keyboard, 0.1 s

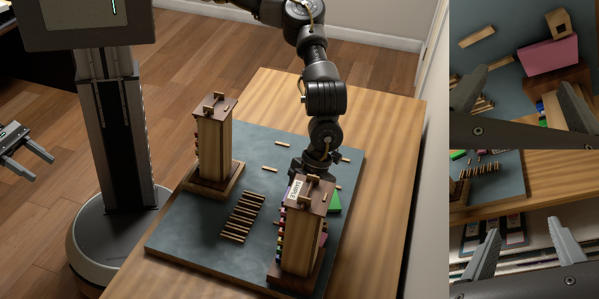R -429 746 828, 82 47 -33, -37 -1 -93, 56. L 180 850 783, -20 94 -28, 50 -15 -86, 82. Base. Camera 1756, 0 64 77, 100 0 0

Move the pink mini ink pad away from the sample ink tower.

L> d4 f5 s8 i1 q6 j2
